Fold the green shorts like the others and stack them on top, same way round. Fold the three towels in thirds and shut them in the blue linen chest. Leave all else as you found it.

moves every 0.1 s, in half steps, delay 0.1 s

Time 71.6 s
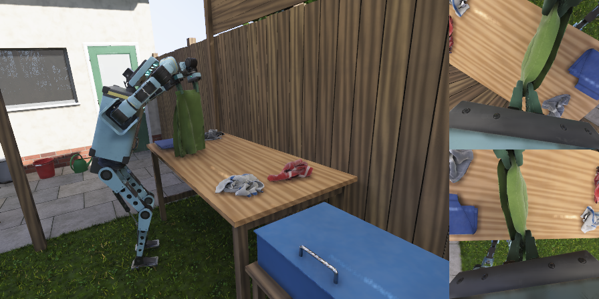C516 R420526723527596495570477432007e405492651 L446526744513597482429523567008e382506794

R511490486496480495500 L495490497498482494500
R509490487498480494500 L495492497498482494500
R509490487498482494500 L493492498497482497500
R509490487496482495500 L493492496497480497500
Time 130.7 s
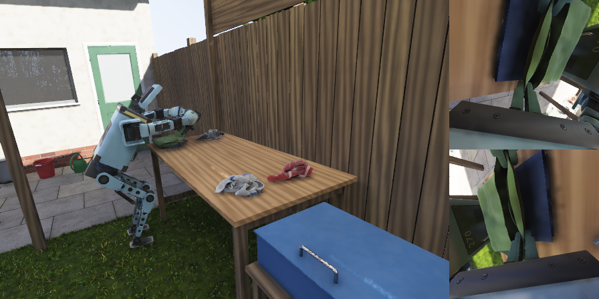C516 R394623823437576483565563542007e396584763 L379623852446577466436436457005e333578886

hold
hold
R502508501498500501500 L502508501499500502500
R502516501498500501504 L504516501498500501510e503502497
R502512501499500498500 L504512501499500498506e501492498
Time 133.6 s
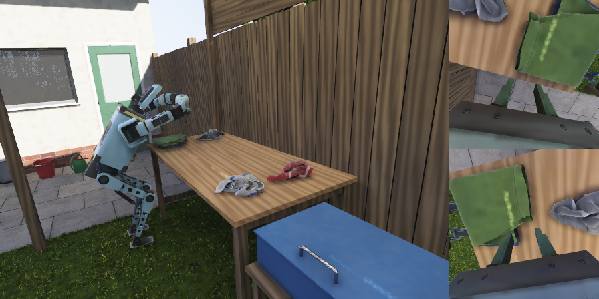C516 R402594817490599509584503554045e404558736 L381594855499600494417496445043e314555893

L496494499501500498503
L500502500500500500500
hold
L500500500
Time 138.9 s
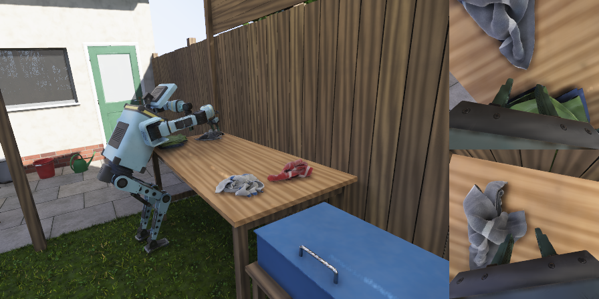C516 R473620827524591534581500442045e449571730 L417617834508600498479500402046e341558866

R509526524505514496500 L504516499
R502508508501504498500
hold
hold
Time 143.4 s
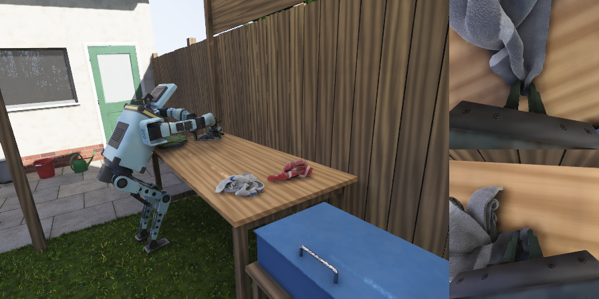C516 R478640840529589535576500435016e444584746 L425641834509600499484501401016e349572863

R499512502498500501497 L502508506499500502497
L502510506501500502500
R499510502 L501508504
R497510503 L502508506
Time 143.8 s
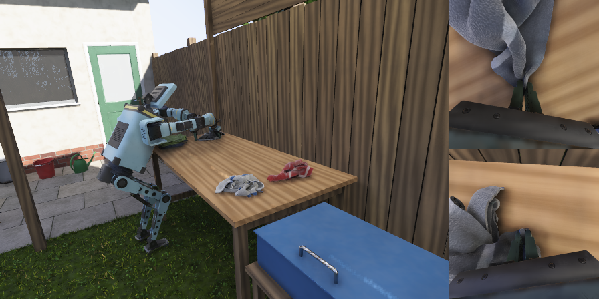C516 R477640841529589535576500435007e444584746 L425641835509600499484500401007e349572864

R497512503
R499512502 L500508506
hold
hold
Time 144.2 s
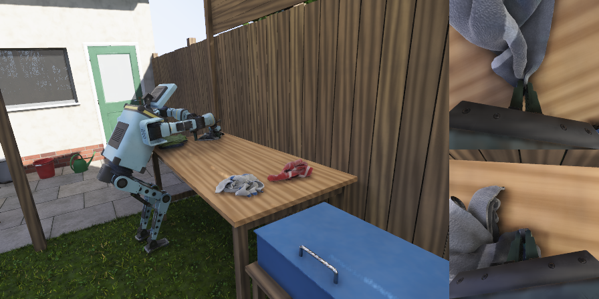C516 R477640841529589535576500435007e444584746 L425641835509600499484500401007e349572864

R499510502
hold
R499510502500500500500
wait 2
R501510502498500501497 L501508504500500500497
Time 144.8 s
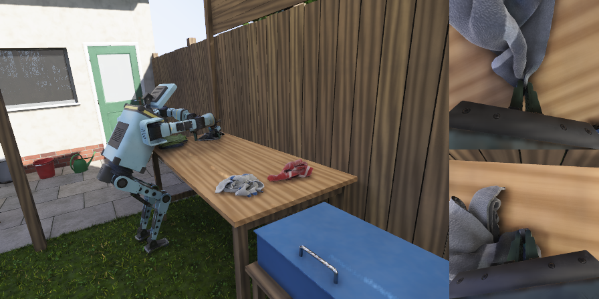C516 R477640841530589535576500435007e444584746 L425641835509600499484500401007e349572864

hold
hold
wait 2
R498494494501504502500 L500492500498500501504
R498476488501506502500 L499474498499500502500
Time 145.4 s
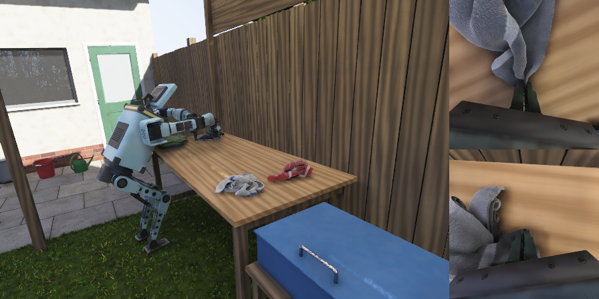C516 R477640841530589535576500435004e444584747 L425641835509600499484500401004e349572864

R499464484498506501500 L499462496
R497460482498508501500 L496458495
R498462480500514500500 L495460497500502500500
R499464477501520502500 L496462501500506500500e495474497
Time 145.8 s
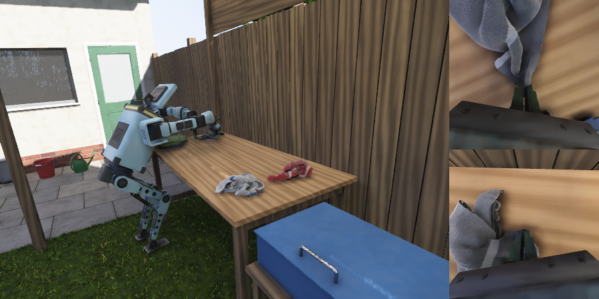C516 R477633838531589533573500431004e445580744 L424634835508600498484500401004e348569864

R499464477499522502500 L497464503501506502500
R497466476498520501500 L497464503501506502500
R494468475498520501500 L495466504499508502500
R496466474499522502500e499470490 L493464506500506500500e497494503
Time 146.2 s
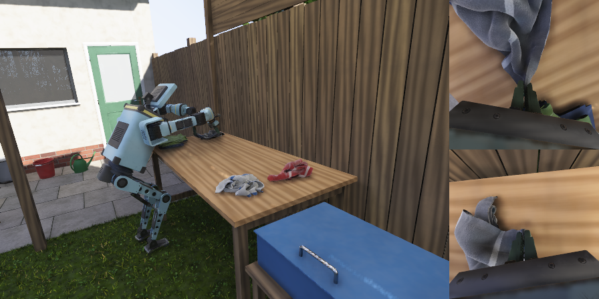C516 R476625833535590528562501421004e446575741 L424625835507600498479500402004e347564863

R494466475499522502500 L493464506500506500500e494482500
R493466475499520502500 L493466506500508500500
R491466478499520502500 L494464508500508500500
R492466480499522502500 L494466508501506502500
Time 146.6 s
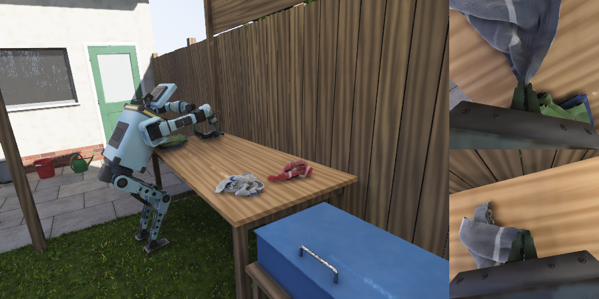C516 R475618827537590521549501413004e446569738 L422617836507600498474500403004e345561863

R489468483499522502500 L494466508501508502500
R485468484499522502500 L492466507501512502500
R482466482499522504500 L490466509501512502500
R482466482499524504500 L490466509501512502500
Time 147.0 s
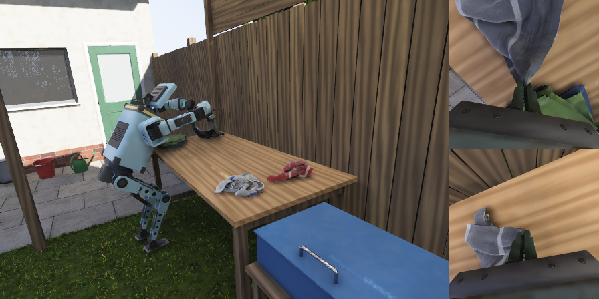C516 R473610823538591514533501406004e445565738 L421610838506600498468500405004e344558863

R482466482499524504500 L492468509501512502500
R482468482499522504500 L491468511501510504500
R480468481499522504500 L489468512501510504500e493482496
R478466482499524504500 L490466509502512501500e491480497
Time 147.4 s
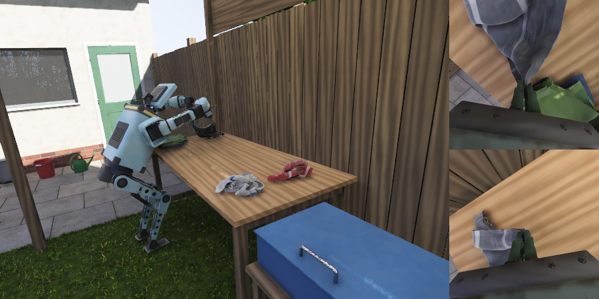C516 R469603819537592508516501401004e443561738 L419602841504600498460499408004e343556863

R478466482499524504500 L488468510502512501500e491484498
R478468484499522504500 L489468512501512502500
R478470484499522504500 L491468511501512502500
R478468484499522504500e489476503 L490470509501512502500
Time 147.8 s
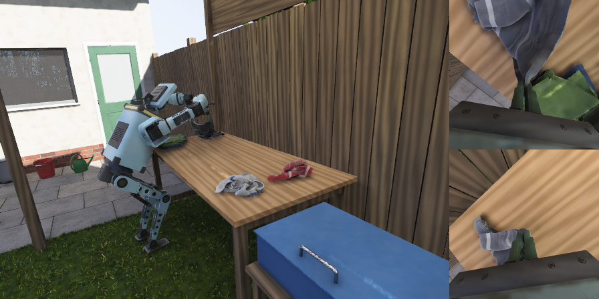C516 R464596815535593502501501400004e442556738 L416596843502600499453500412004e341552863

R480468483499522504500e488476502 L490470507501512502500
R480470483499524504500 L490470509501512502500
R481470485499524504500 L492470509502512501500
R481470485499522504500 L492470507502512501500
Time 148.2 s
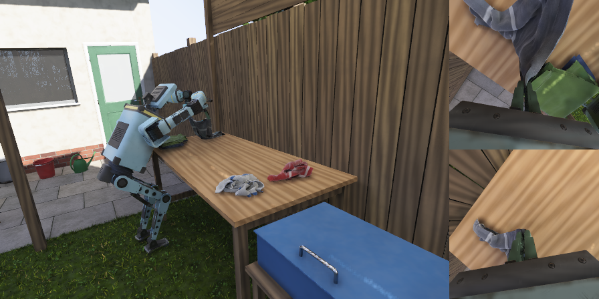C516 R459588811532595495481501402004e440552738 L414588845501600499445499417004e340550862

R481472487501522504500 L491472505501510502500
R481472487501524504500 L490472503501510502500
R481472487501524504500 L492472502500510500500
R483472486504522505500 L492472502500510500500e494484493
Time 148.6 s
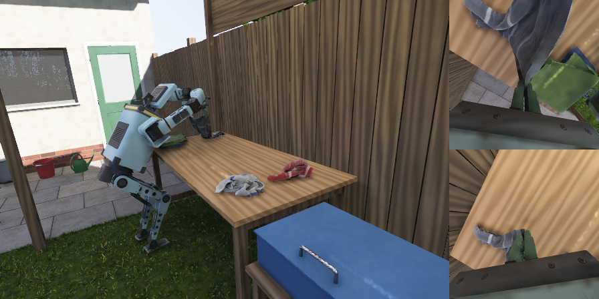C516 R455582808527596490465500406004e438549739 L412582846499600500438499422004e339548861

R484474488504522505500 L493474504500510500500e494484493
R483474486504524505500 L492474502500510500500
R484474488503524503500 L492474502500510500500
R484474488501522504500 L492474502500510500500
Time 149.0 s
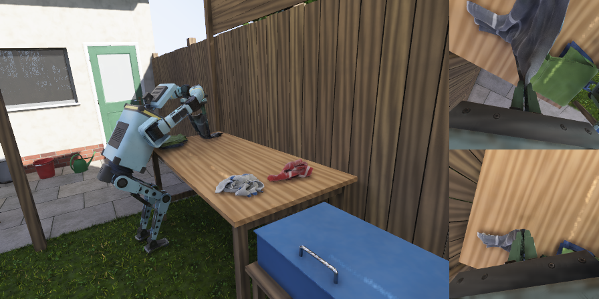C516 R451576805522597488449501414004e437546738 L411576847499600500432499426004e338545860

R484474490502522506500e489482497 L492476500500510500500
R484474490504522505500e489478493 L494476500500510500500
R482476489503522503500e489478491 L494474500500510500500
R484478488503524503500e487476491 L494476500500510500500
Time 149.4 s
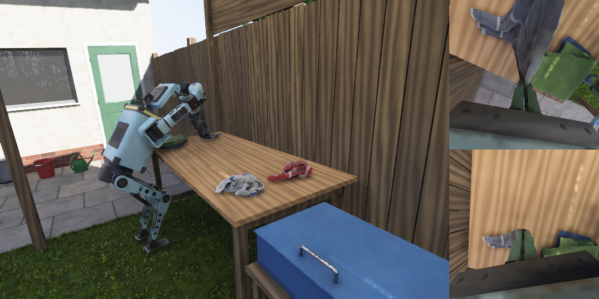C516 R448571803517598487436500423004e434542737 L409571847500600499428499431004e338543859

R484476490504524505500e485476492 L494478500500510500500
R485476492504520505500e488480493 L494478500500510500500
R493488496501512504500e493488498 L496486499
R498496499e498496501
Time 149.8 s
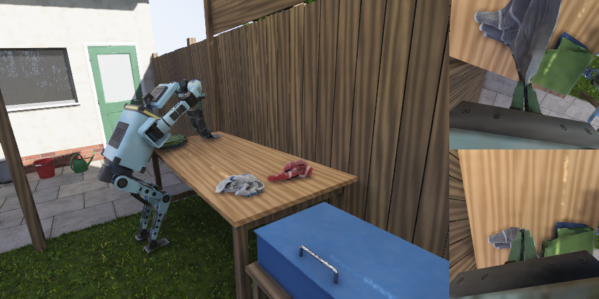C516 R444565801511599487423500436004e432537735 L408565847499600499422499437004e338541858

hold
hold
hold
hold
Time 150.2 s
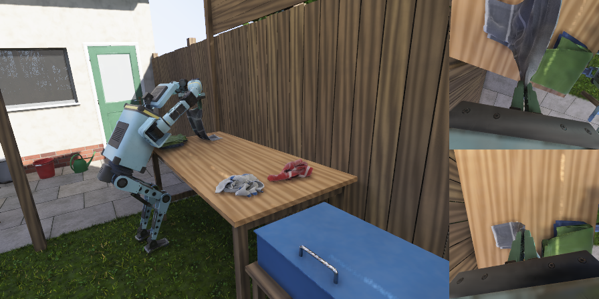C516 R444564800510599486422499438004e431537735 L407564847499600499422499438004e338540857

hold
hold
hold
hold
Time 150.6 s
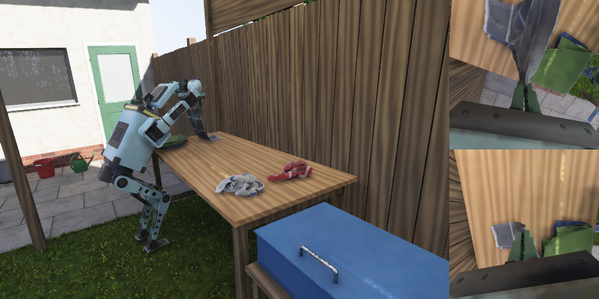C516 R444564800510599486422499438004e431537735 L407564847499600499422499438004e338540857

hold
hold
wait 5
R500496500 L500496500
R500488500e496488499 L498488501e506506505
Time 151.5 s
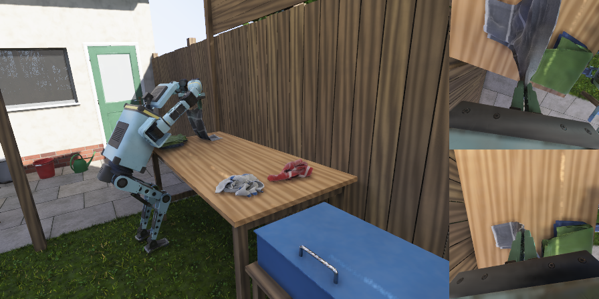C516 R444564800510599486422499438004e431537735 L407564847499600499422499438004e337540857

R499478498e495478497 L498476499e510502505
R498468499501502498500e493468498 L500468500501500498500e506484500
R500460500e492464500 L500460500e500468494
R500452500e489458503 L499452498e500458487
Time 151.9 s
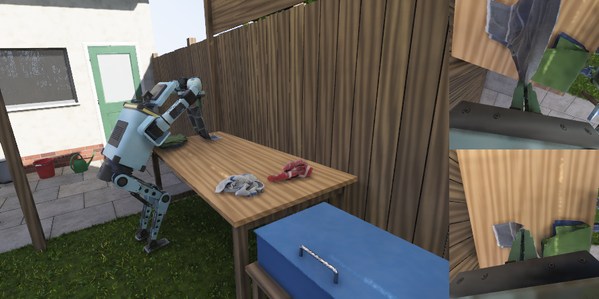C516 R444560800510599487422500438004e430532735 L407559847500600500422500438004e339539858

R500448500e487456504 L499448498e501454483
R499452498e489458503 L500454500e500456487
R499458498e492460500 L500458500e499458490
R498460501e492460500 L500460500e498460492
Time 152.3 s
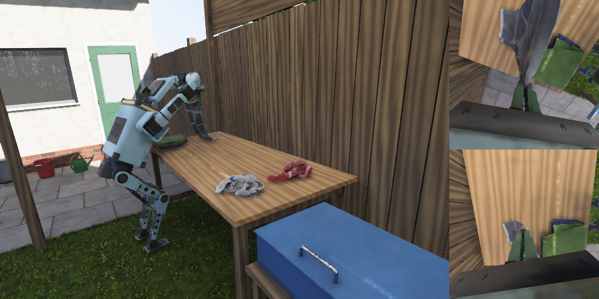C516 R444548800511599487421500438004e427523736 L407548847500600500422500437004e339529855

R500458500e492460502 L499458498e498458492
R500456500e492458500 L500456500e497456490
R500456500e492458500 L500456500e497456490
R500454500502500499500e492456500 L499454498e497454490
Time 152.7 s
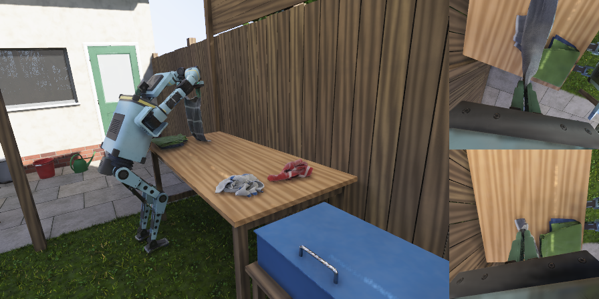C516 R443539800511599487421500438004e426514736 L407539847500600500422500438004e338520853

R498454501e489456499 L498454501502500499500e497454489
R498456499e490458501 L498458501e497458490
R499458498499500498500e490460501 L500458500e499460490
R500452500e486456502 L499450498499502498500e497454484
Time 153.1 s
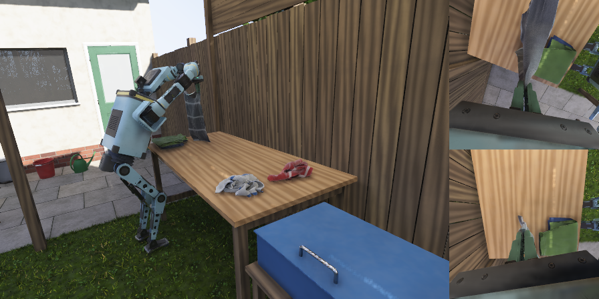C516 R443529800511599488422501438004e423504736 L406529846501600501422501437004e338510850

R500454500e484456503 L499454498e497454484
R499458498e488460502 L499458498e497458484
R498456499e484458503 L499456498e498456480
R498456501e478458504 L500456500e498454473
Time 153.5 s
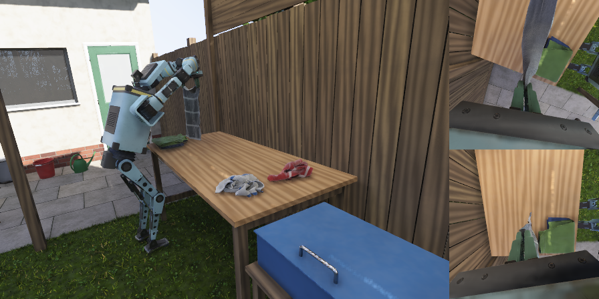C516 R443519800512598487422502438004e420494737 L406518846501600500422501438004e337500847

R500458500e475462507 L500460500e501456468
R502466501e474468510 L502466501e502464466
R503474503e470472513 L502476501e504468459
R503480503e463474515 L505482503500500500500e506470450
